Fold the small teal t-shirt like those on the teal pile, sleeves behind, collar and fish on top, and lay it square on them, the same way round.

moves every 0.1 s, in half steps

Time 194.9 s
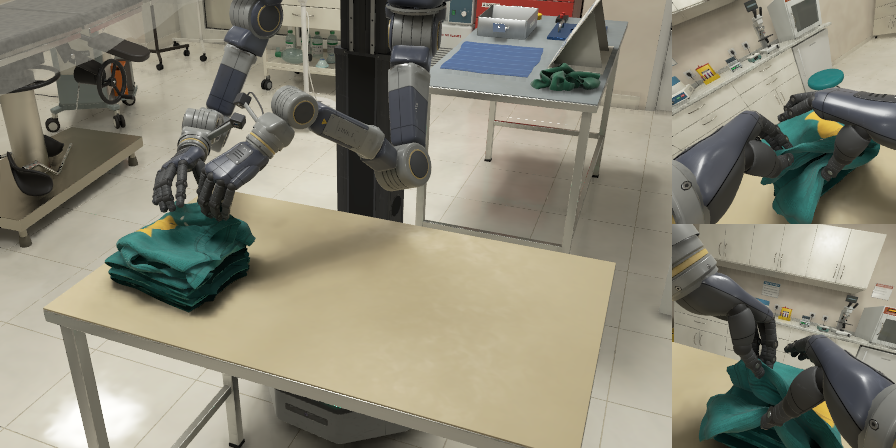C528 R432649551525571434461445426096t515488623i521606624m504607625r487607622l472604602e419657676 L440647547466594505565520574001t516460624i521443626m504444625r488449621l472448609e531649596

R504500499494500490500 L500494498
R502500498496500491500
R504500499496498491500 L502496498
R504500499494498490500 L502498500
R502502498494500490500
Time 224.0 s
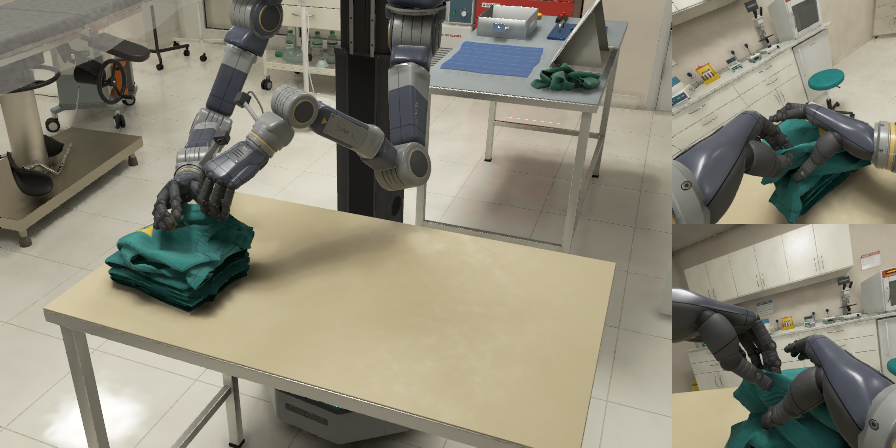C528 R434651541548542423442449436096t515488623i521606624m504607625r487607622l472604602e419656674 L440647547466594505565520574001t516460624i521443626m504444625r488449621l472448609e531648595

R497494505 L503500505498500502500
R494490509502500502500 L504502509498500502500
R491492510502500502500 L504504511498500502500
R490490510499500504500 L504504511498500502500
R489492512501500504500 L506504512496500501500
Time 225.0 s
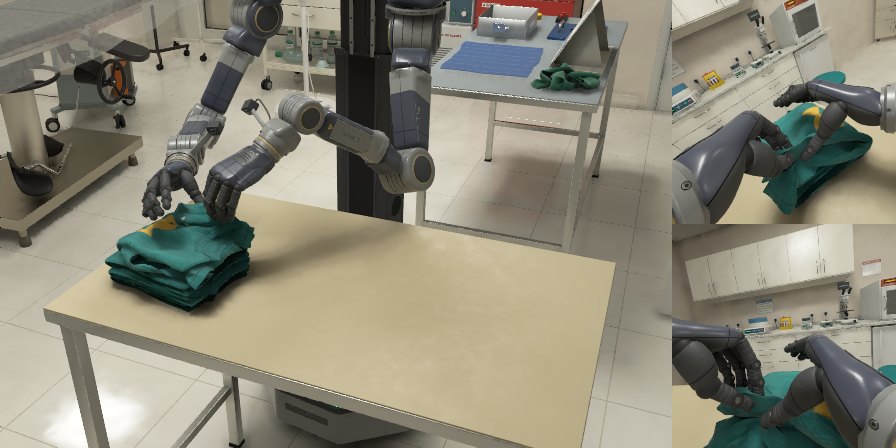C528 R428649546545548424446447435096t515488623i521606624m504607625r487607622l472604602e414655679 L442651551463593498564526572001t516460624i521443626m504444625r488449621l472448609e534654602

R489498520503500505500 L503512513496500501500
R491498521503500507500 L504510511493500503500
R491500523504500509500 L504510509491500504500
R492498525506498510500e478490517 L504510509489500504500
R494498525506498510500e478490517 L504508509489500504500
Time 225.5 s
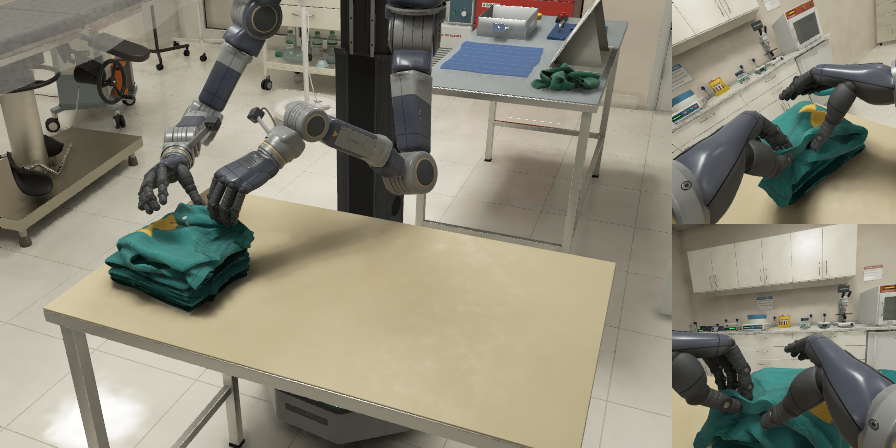C528 R425649552541554427450446432096t515488623i521606624m504607625r487607622l472604602e411655683 L443654553461592492563533570001t516460624i521443626m504444625r488449621l472448609e537658609

R492498525506500510500 L502506509489498502500
R495498523506500510500 L502506509489498502500
R497498524506500510500 L502504509489500504500
R495498521508500512500 L503504507487500503500
R495500521509502514500 L503504505487498503500
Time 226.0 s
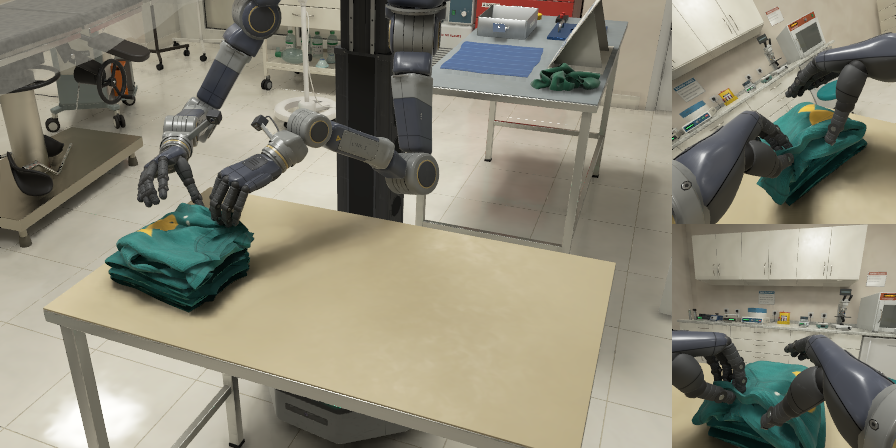C528 R423649559536562430455446429096t515488623i521606624m504607625r487607622l472604602e409655688 L443655555459589482562542567001t516460624i521443626m504444625r488449621l472448609e538661615

R497500522509502512500 L503502505487498503500
R498500520508502512500 L503502505487498501500
R498500520507502514500 L503502505487498501500
R499500520509500514500 L501500504487498503500
R498500518509500512500 L501500504489498504500
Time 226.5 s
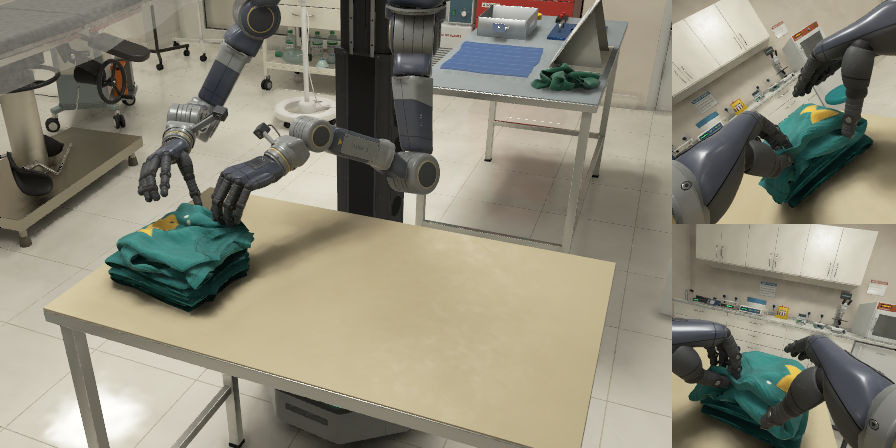C528 R422650564526571435461446425096t515488623i521606624m504607625r487607622l472604602e410655690 L443656555457585470559551562001t516460624i521443626m504444625r488449621l472448609e540664622

R498500510 L501500504
R501500504
hold
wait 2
L502498502498500500500
R502498502502502502500
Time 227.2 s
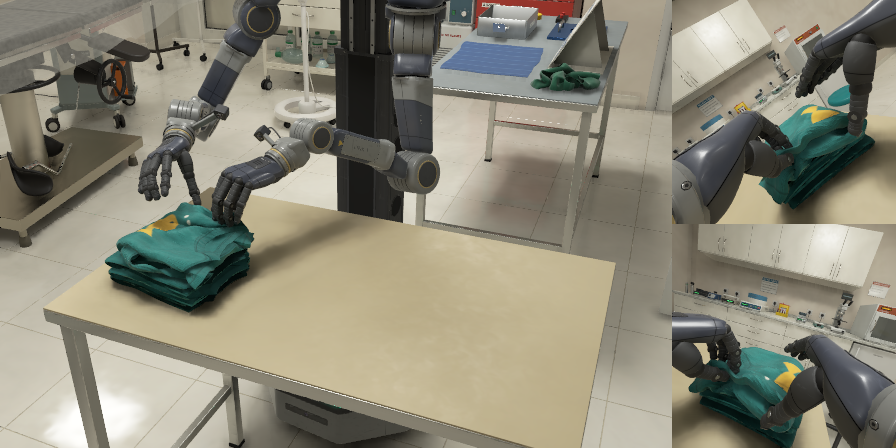C528 R421650566524574437462447424096t515488623i521606624m504607625r487607622l472604602e410655691 L443656555457584468559553561001t516460624i521443626m504444625r488449621l472448609e540664623

R500500502503502503500
R500502502507502504500 L502500500
R497502503509502504500
R497504503511502505500
R499506504513502505500
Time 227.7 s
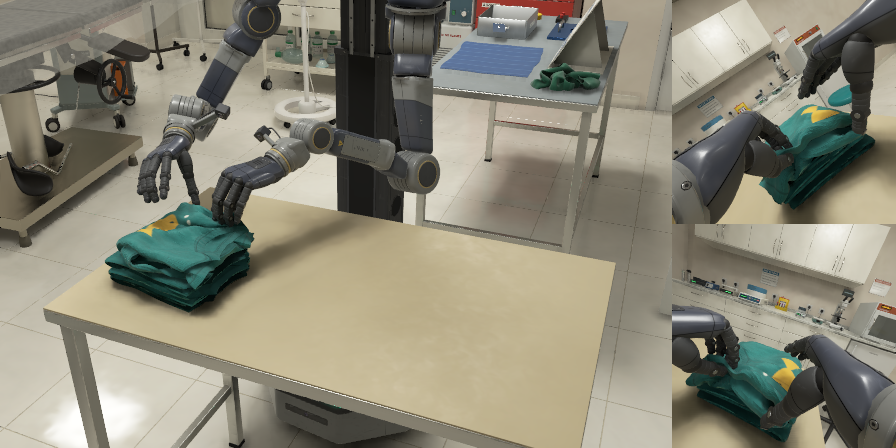C528 R420651566520579442462451421096t515488623i521606624m504607625r487607622l472604602e408654689 L443656555457584467559553561001t516460624i521443626m504444625r488449621l472448609e540664624

R500508502515502507500
R498508502517502508500
R498508502517504508500
R500510502517504508500e483482478
R500512500517502506500e481478475
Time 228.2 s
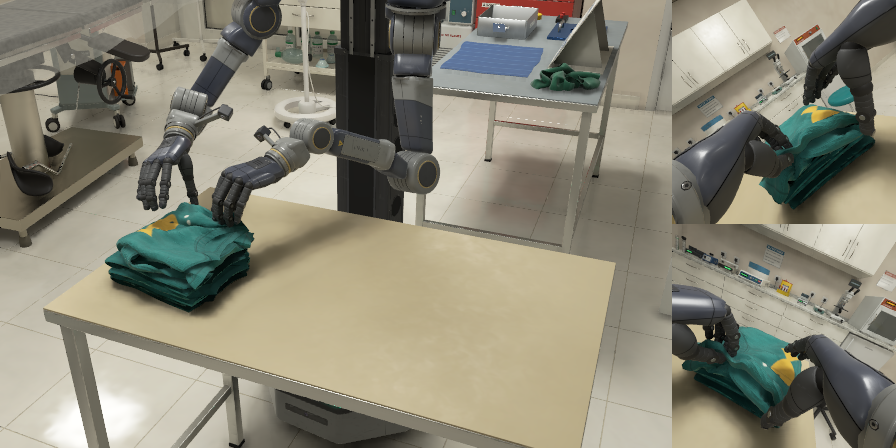C528 R420655567513588454463461415096t515488623i521606624m504607625r487607622l472604602e404650683 L443656555457584467559553561001t516460624i521443626m504444625r488449621l472448609e540664624

R498512498518502504500e481478473
R499512496516502502500
R497514495516502502500
R497512495514502501500
R499512496514502501500
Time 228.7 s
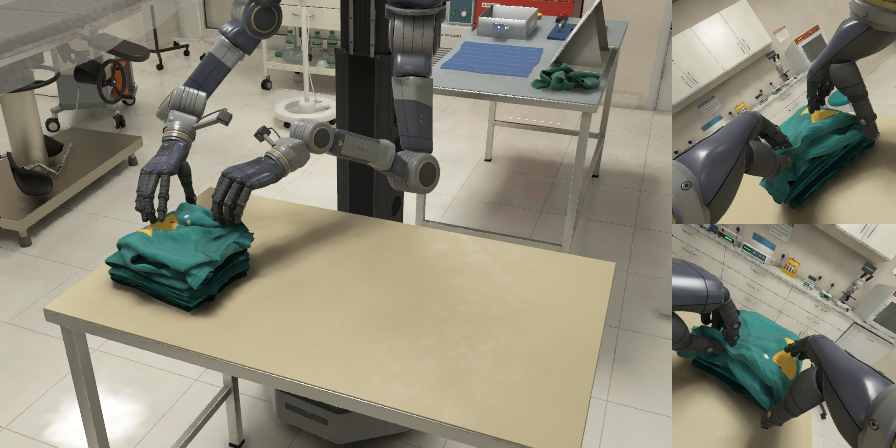C528 R418659566510594468462474411096t515488623i521606624m504607625r487607622l472604602e401645677 L443656555457584467559553561001t516460624i521443626m504444625r488449621l472448609e540664624

R499510496512500501500
R501508496508500500500
R498504498506500499500
R498502498
R499500496
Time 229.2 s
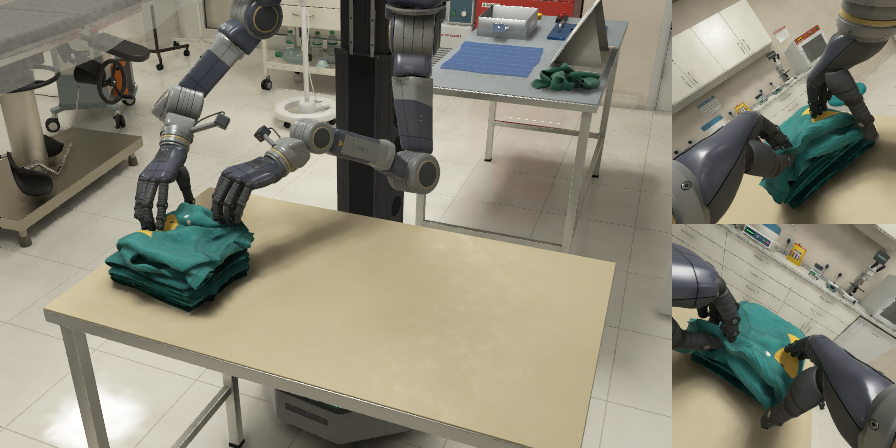C528 R418661565510596476462481409096t515488623i521606624m504607625r487607622l472604602e400642673 L443656555457584467559553561001t516460624i521443626m504444625r488449621l472448609e540664624

R499498496
R497498495
R497498493
R495498493
R495498493
